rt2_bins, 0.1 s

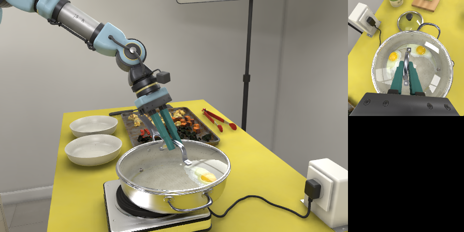R 395 -748 197, -4 -52 -86, -91 36 -18, 13. Camera -248 -1119 530, 82 47 -33, 49 -87 -2

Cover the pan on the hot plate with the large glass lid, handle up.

0 128 128 128 128 128 128 87
